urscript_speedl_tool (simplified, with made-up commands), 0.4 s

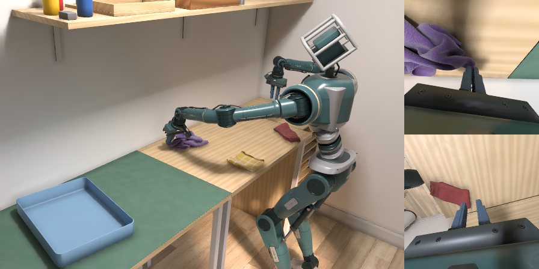R 471 728 2188, -1 100 0, -75 -1 66, 22. L -120 896 1862, -33 89 31, -77 -6 -64, 4. Base. Camera 1723, 3 41 91, 100 -6 0

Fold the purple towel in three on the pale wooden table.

right: speedl(in_tool([0.048, -0.011, -0.039, 0.00, 0.40, -0.02]), a=5)
right: rq_move(151)
left: speedl(in_tool([-0.043, -0.075, -0.209, -0.08, 0.09, 0.36]), a=5)
left: rq_move(254)
set_base([0.000, 0.000, 0.000])
